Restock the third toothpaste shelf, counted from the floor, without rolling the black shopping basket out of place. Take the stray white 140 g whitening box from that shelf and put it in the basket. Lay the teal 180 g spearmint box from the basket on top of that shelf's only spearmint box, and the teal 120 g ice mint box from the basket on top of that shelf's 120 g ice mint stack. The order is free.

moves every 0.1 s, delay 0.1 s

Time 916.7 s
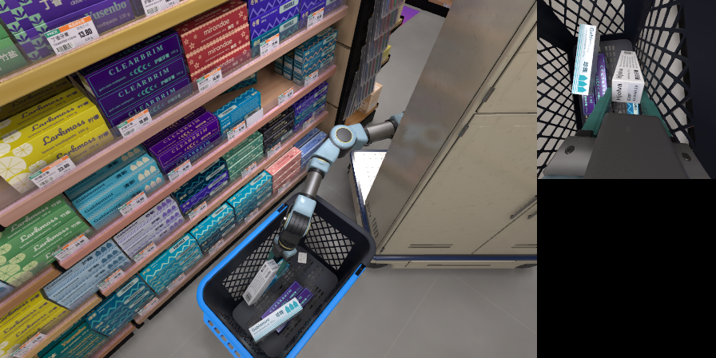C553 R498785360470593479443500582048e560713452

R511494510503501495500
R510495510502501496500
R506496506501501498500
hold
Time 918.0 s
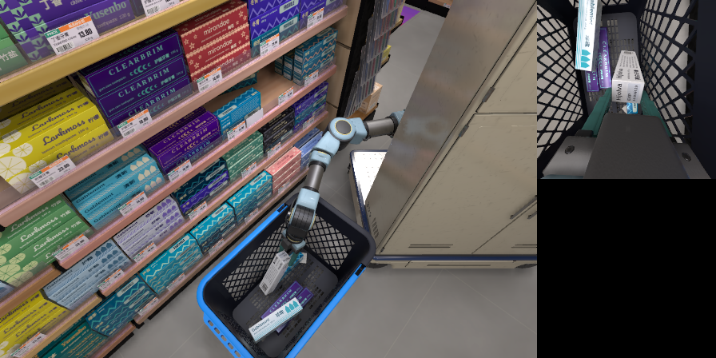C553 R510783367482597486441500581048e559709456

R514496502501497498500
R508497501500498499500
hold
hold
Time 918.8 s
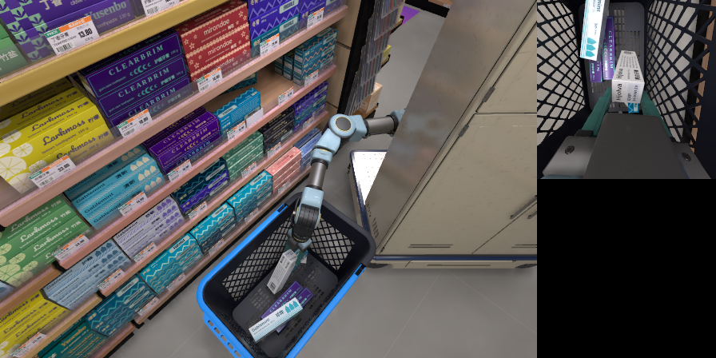C553 R515782368485598487437500578048e559707458

R498480496501499498500e502497490
R499474494501499498500e503495489
R502477496502498498500
R514481499503496497500
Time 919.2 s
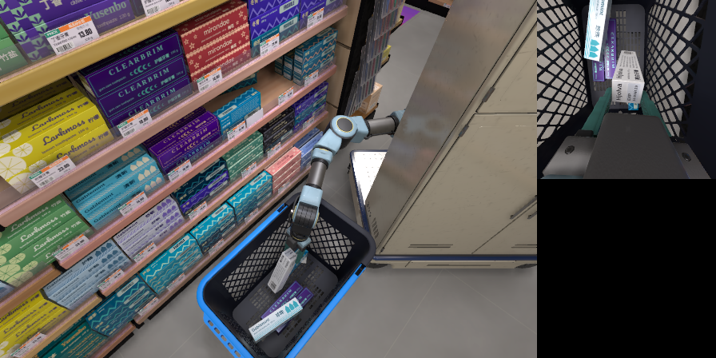C553 R515776367487599489436501577048e560706455

R527488503505495496500
R535493506506494495500
R538497507506494494500e500496504
R538499508506494493500
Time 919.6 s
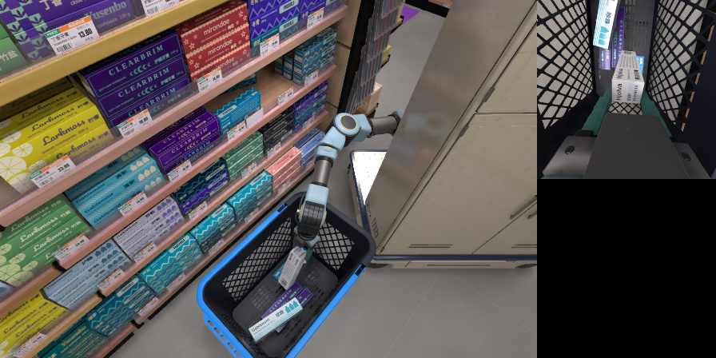C553 R525770368494600495431499572048e561701454

R537502508506494493500
R533505508506495493500
R529510508507495493500e499509496
R524515508508496493500e499514491
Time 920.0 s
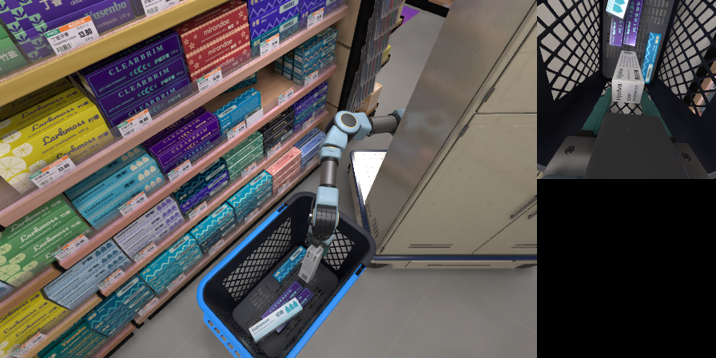C553 R540772372504600505425499566048e561701455

R519518507507497493500e500513491
R513520506505498495500
R508520504503499497500
R504518502502500498500
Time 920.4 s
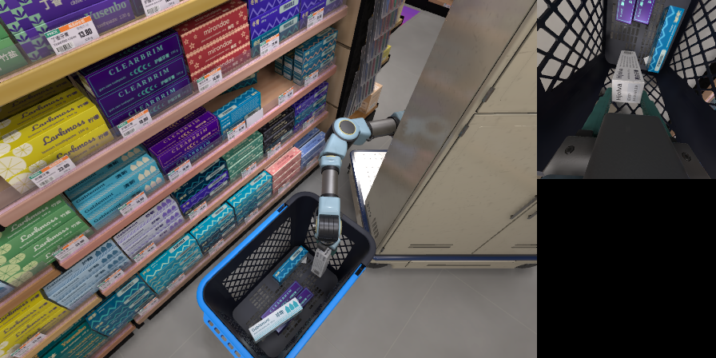C553 R548780375512598516422500562048e561706452

R501516501
R500509500
hold
hold
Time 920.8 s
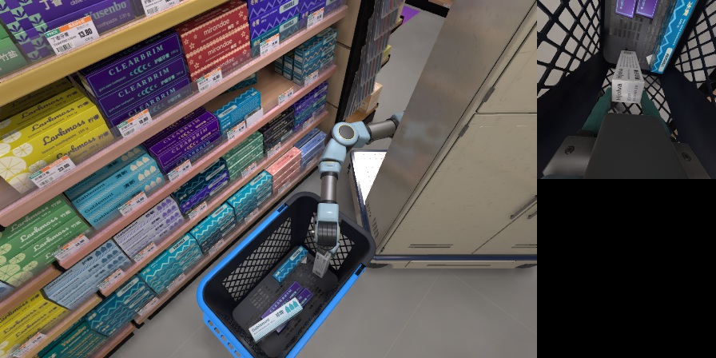C553 R549787376514597517422500562048e561710450

R500498501500500500509
hold
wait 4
R498502497499499501500
R494504493498499502500
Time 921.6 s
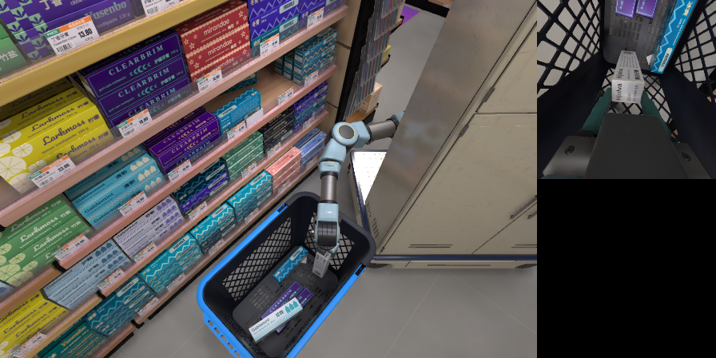C553 R549787376514597517422500562049e561709450

R489504488496500504500
R486505484493500505500e500505499
R485504482492500506500e499507499
R485504482492500507500
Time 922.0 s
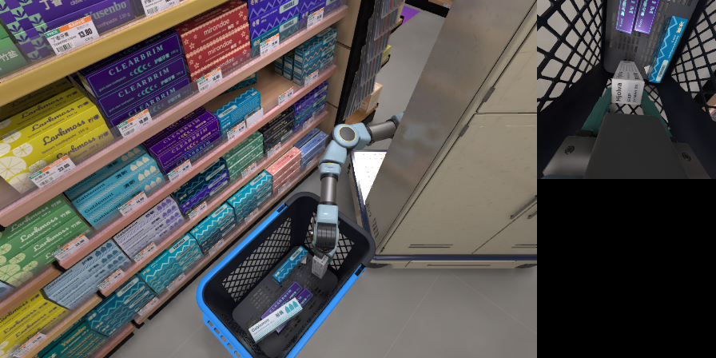C553 R545787370509599511421500562049e562710449

R486504483492500507500
R487504485492500506500
R488504486492500506500
R488505486492500507500
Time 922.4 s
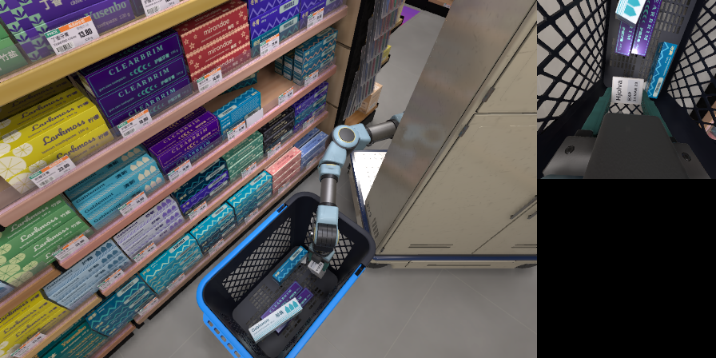C553 R539789363500600500421500562049e562711448

R488505486491500507500
R489505487492500506500
R489506487492500506500
R489507486492500507500e498509504
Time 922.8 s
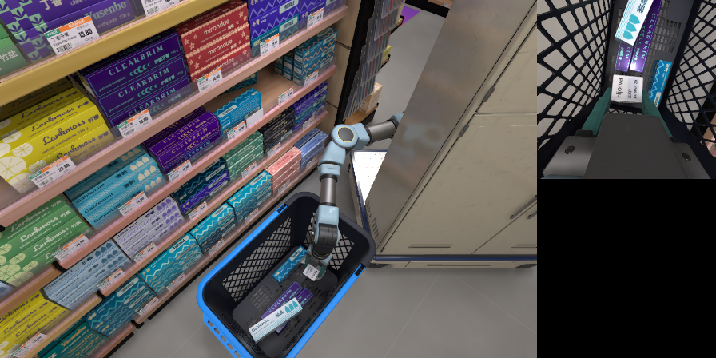C553 R534791357491599489421500562049e561712449

R489508487492500507500e498509505
R489508487492500506500
R490508488493500506500
R491507490494500505500
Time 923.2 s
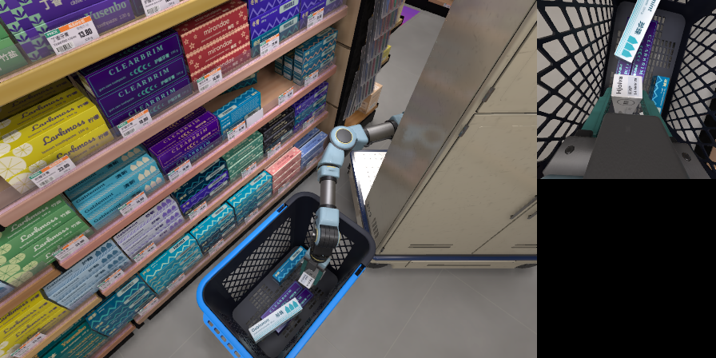C553 R530794351482596478421500562049e561715451

R495504494496501503500
hold
hold
R496502496497500502500
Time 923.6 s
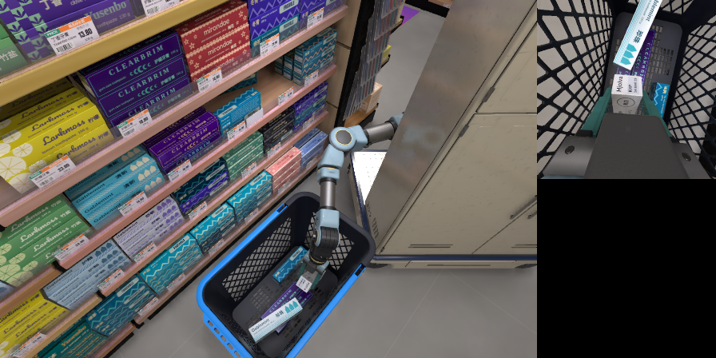C553 R528795349479594474422499562049e560716451

R492505492495500504500
R491507490494500504500
R492507490494500504500
R493508491495500504500
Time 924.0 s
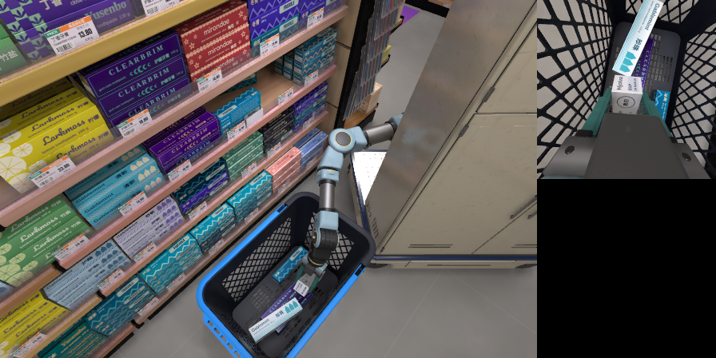C553 R525798345475591468422500562049e560718451

R493507492495500504500
R494507493495500503500e499510502
R495508495496500503500e499510502
R496508495496500503500
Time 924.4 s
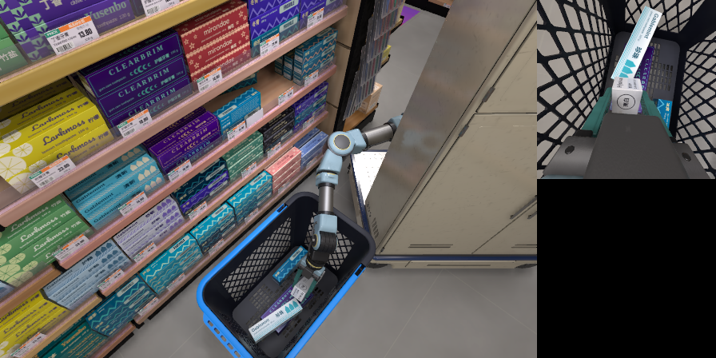C553 R522802342471588462422501562049e560721450

R496507495496500503500
R496506495497500503500
R497507495497500503500
R498504497
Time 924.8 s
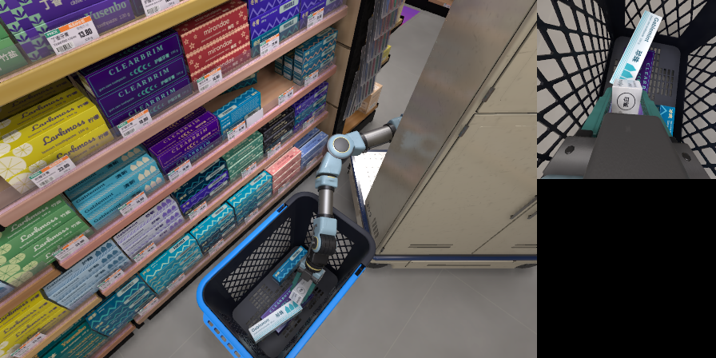C553 R521805340467584458421500562049e560724450

hold
hold
hold
R500499500500500500514
hold
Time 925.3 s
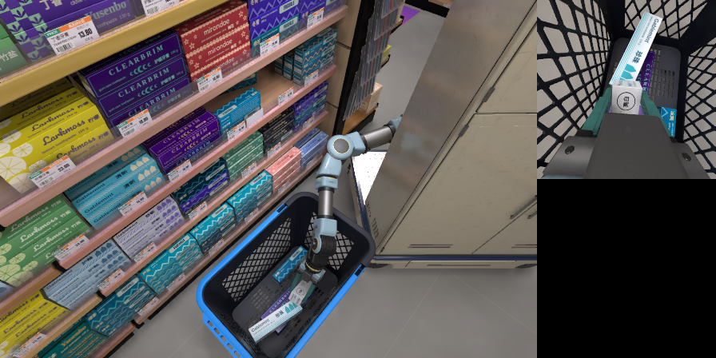C553 R520806339466584457421500562049e560725450

hold
hold
hold
hold
R505488506
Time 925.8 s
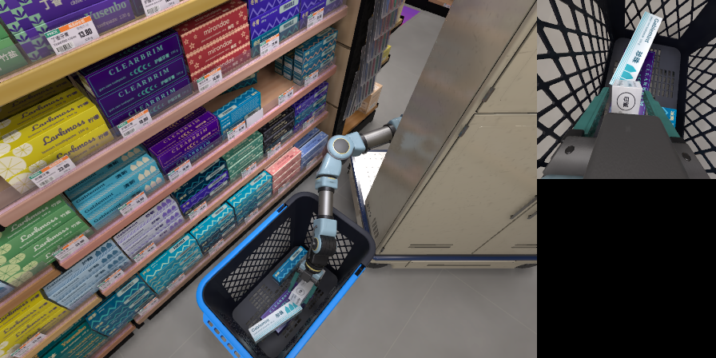C553 R520806339466584457422500562063e561725450

R509477513e495483517
R506475522502501497500
R502480528506502494497
R497488534509502492500e497489515
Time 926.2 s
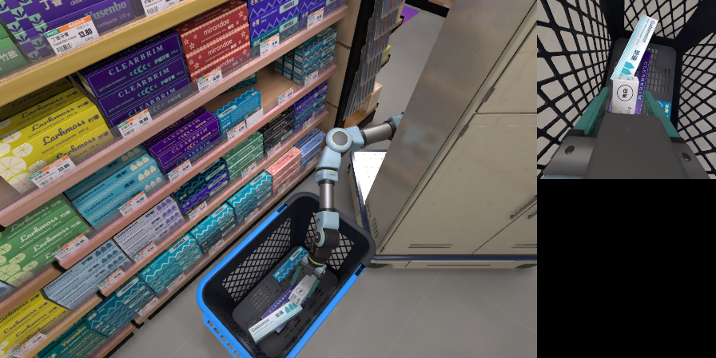C553 R523799345467585458422501562063e559719456

R493494538510502491500e497495513
R491498539511503489500e498498509
R491499538511503490500e499496506
R492507536510503491500e499501504
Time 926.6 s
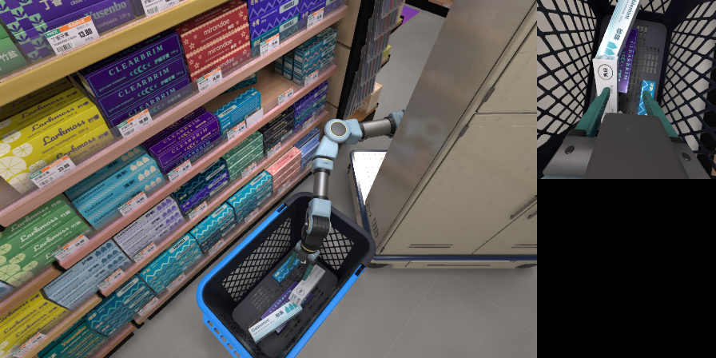C553 R519796360477593472424501565060e557716462

R493516533509502492500e499508503
R495523526507502494500e499514501
R496527519505501496500e498516500
R497527514503501498500e499515500
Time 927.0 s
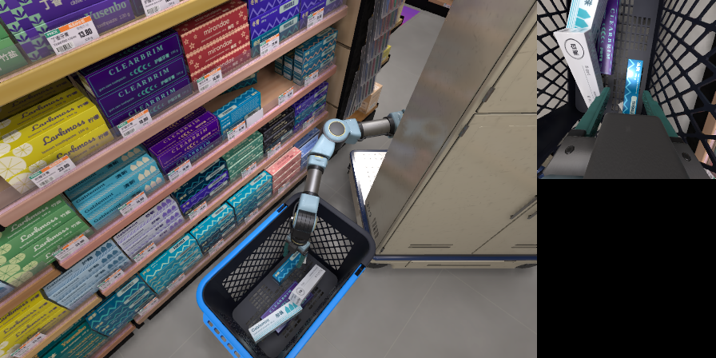C553 R516802373487598485427501568060e557718463

R498521510502501499500e500511500
R499512506e500509501
R500503502e500504501
hold
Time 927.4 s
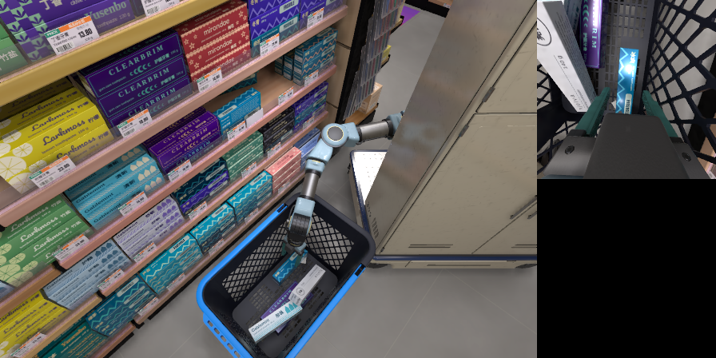C553 R515811378489599489428500569060e557724464

hold
hold
R501501499500499499500e499498498
R504506498e500494493
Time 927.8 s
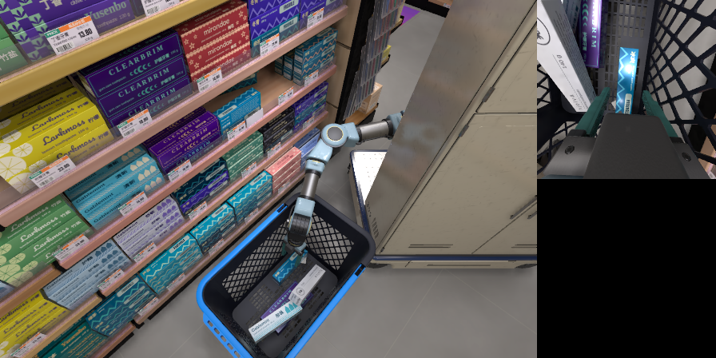C553 R515812378489599489428500569060e557724464

R507511497501499499500e501491489
R507515498501499499500
R504515499500499499500
R499515502
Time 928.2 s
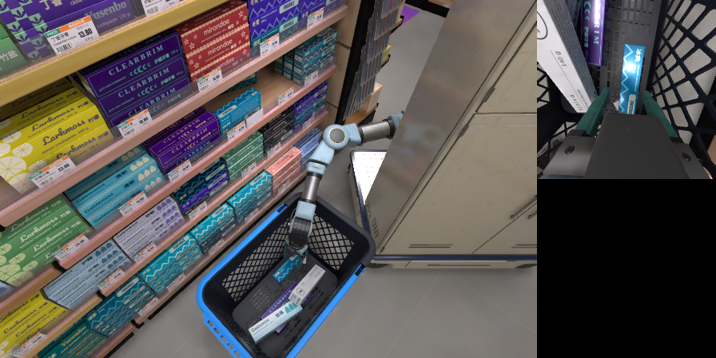C553 R517816377491599490426500568060e558722460

R495509502500501501500
R494505503500502502500
R495503503
hold
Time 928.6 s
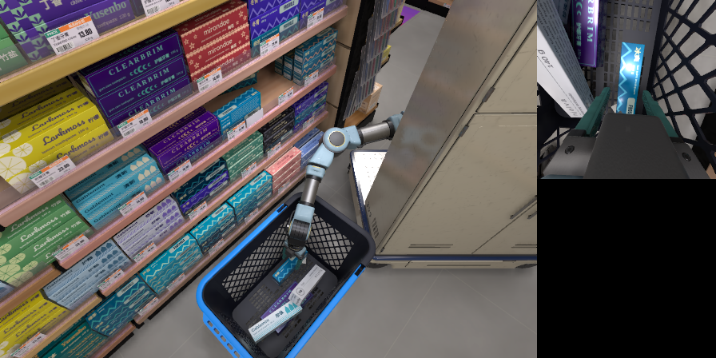C553 R516820378490599489427500568060e558724460

hold
hold
Re500498499
Re500490494
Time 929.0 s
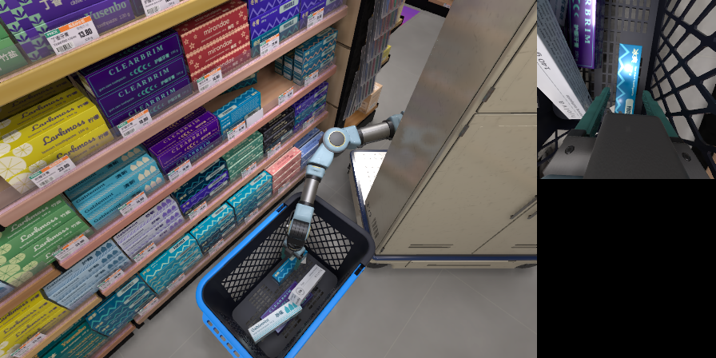C553 R515820378490599489427500569060e558725460

hold
hold
R500499500
Re503476486
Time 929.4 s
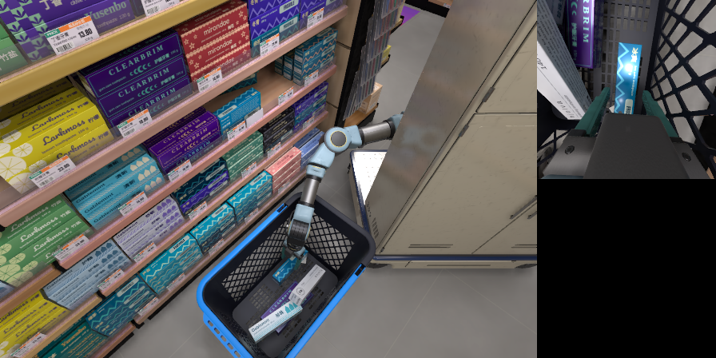C553 R515821378490599490427500569060e558722458

Re503476486
hold
hold
hold
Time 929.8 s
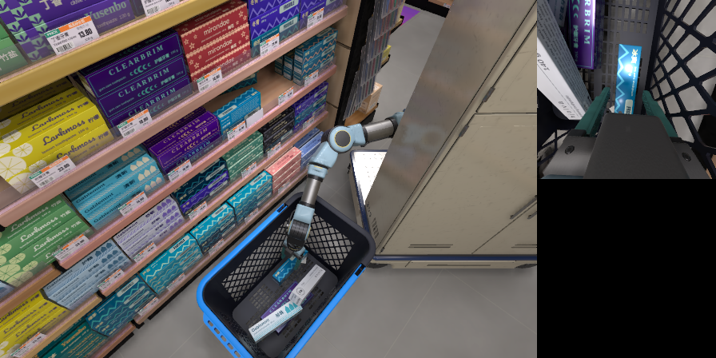C553 R515821378490599490427500569060e559716454

hold
Re502493496
Re503489491
Re504487490
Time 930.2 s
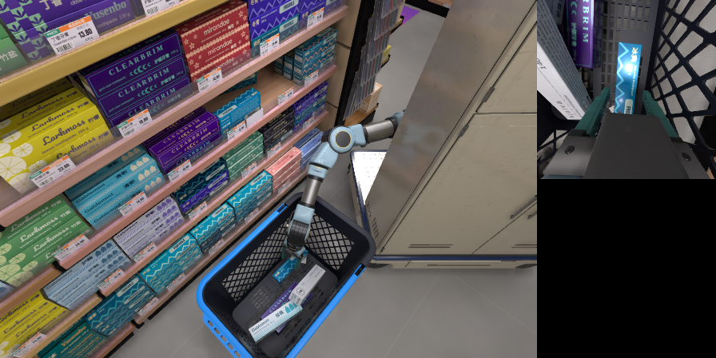C553 R515821378490599490427500569060e559715454

Re504488489
hold
hold
hold
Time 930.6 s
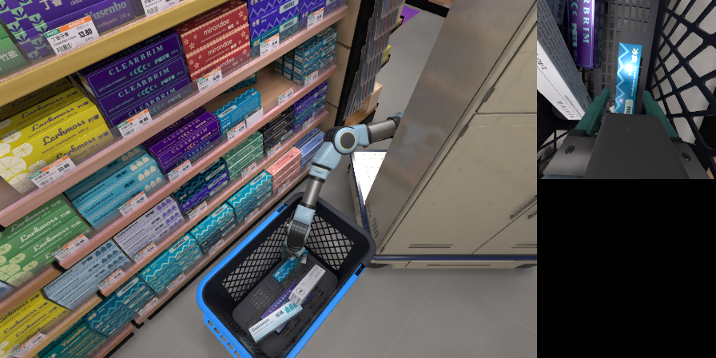C553 R515821378490599490427500569060e561711450

hold
R500500500
R500501500
R500502500e500503501
R500503500e500504501
R500504500e500505500
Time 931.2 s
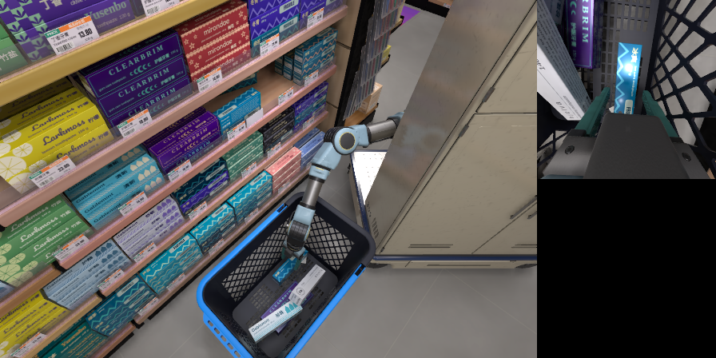C553 R515822378490599490427500569060e561712450

R500503500e500505500
R501503500
R501503500e500504501
R500502500e500503500
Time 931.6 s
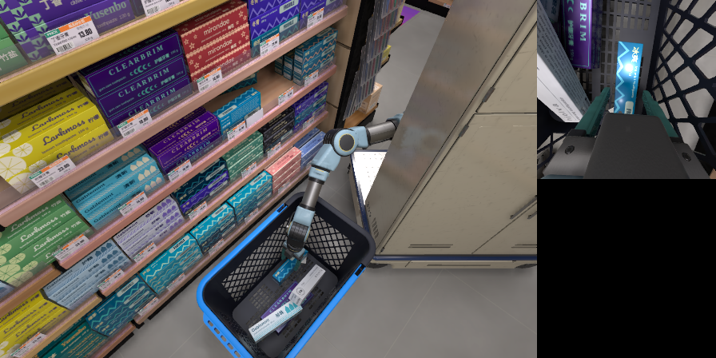C553 R515824378490599490427500569060e561714450

R500503501
hold
R500501500e500502500
hold
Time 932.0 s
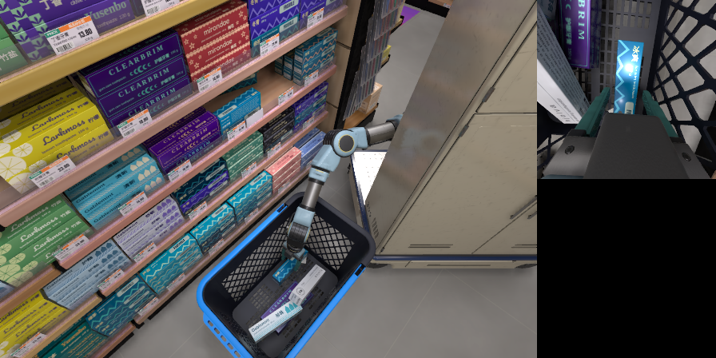C553 R515825378490599490427500569060e561715450

hold
hold
R500499500500500500478
hold
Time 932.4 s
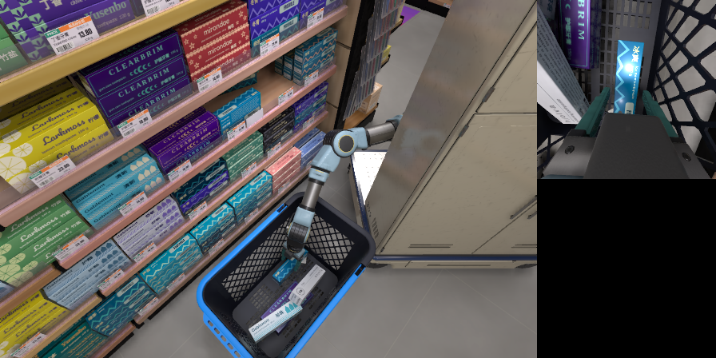C553 R515825378490599490427500569060e561715450

hold
hold
hold
hold
R500499500500500500496
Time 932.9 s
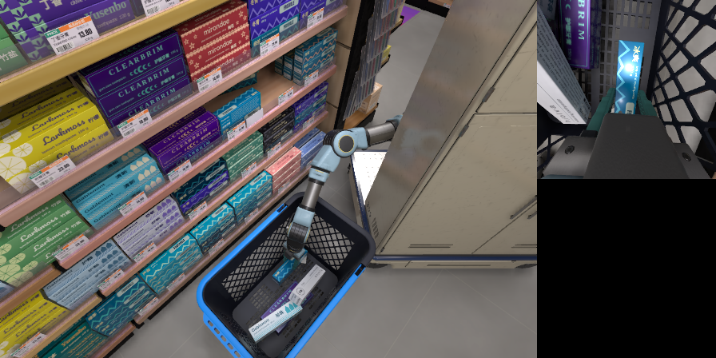C553 R515825378490599490427500569040e561715450

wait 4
R501489499e499497505
R503478498e499491512
R505467498e497488514
R507462497e498486518
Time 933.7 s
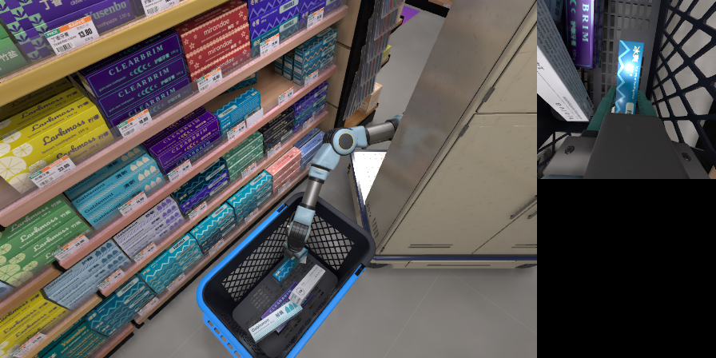C553 R516821378490599490427500569040e560714452

R506465498e498489516
R505473498
R503485499
R501494500
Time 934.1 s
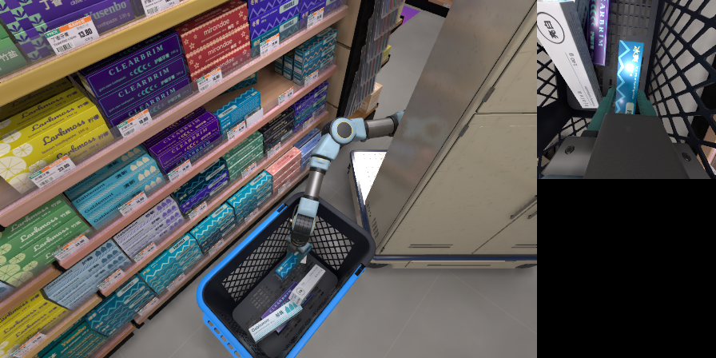C553 R518808377490599490427500569040e559708458

hold
hold
R502485500
R504469501
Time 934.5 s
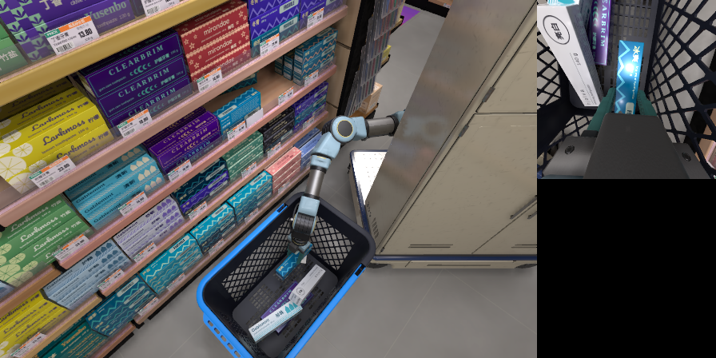C553 R519806377490599490427500569040e559707458

R505455501
R506449502e506470511
R507444502e507469512
R507443502e509469510
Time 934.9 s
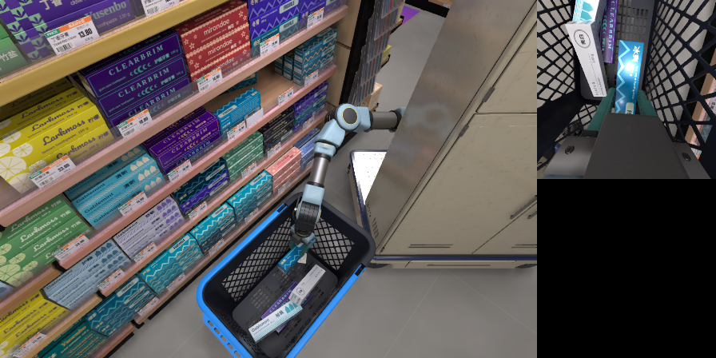C553 R521787378490599490427500569040e561696461

R507442502e510469508
R508443501e511471507
R507444502e512472506
R507444502e513473505
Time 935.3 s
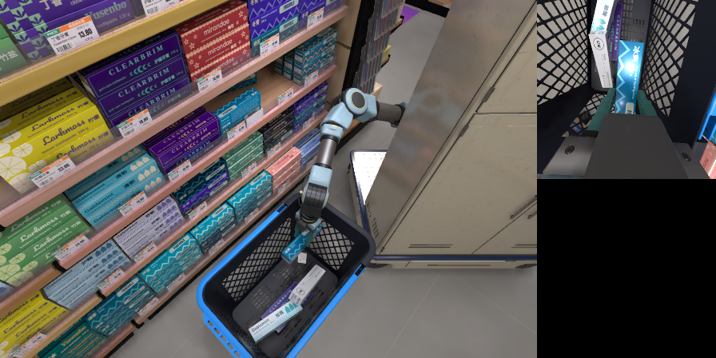C553 R524763378490599490427500569040e565683465

R507443502e513474504
R506443502e514476503
R502445507502500502500e515476501
R498448514504500505500e515476501
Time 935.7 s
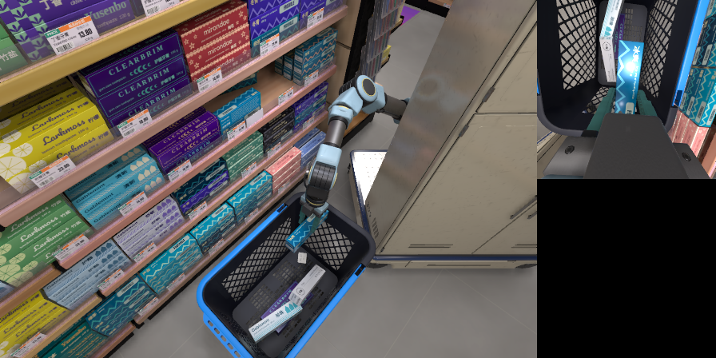C553 R527739380490599490427499569040e571672467

R489456523508500508500
R480467531512500511500
R476477535514500513500
R475483536514501514500
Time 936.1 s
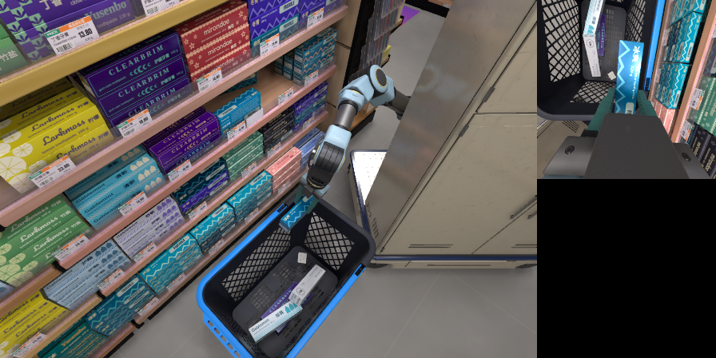C553 R521722390476597503429481567040e577662467

R475484535514500514500
R476481535514500514500e509489502
R477478533514500514500
R478477532514500514500
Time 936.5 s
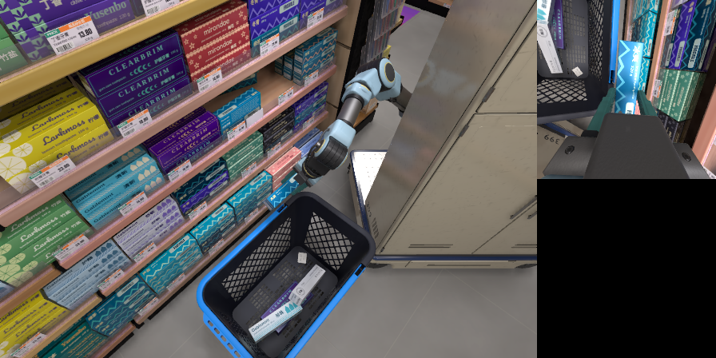C553 R510715405457588521436454561040e582656468

R479473531514500514500
R480471530513501513500
R482469529513501513500
R483467527514500514500e509491501
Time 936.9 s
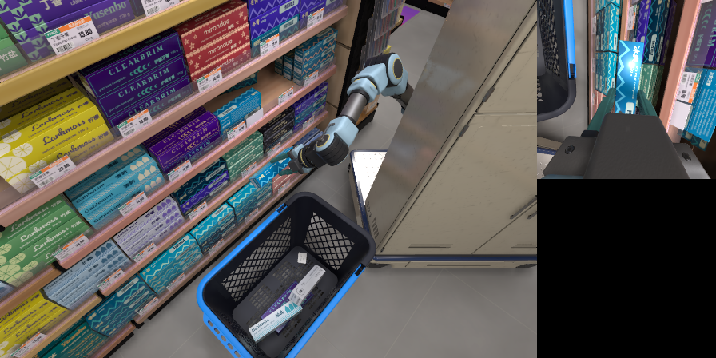C553 R500704418441571537448431550040e587651468

R485465526514500514500e509492501
R486464525514500514500e509492500
R488462522514500514500
R489461520514500514500
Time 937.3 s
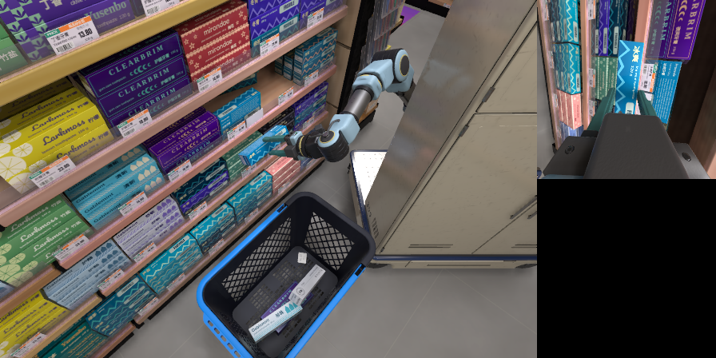C553 R493689428428549549465413534040e591648469

R491460519514500513500e507494501
R493459518514500513500e502497506
R495460516513501513500e502497505
R495463513511500512500e505496502
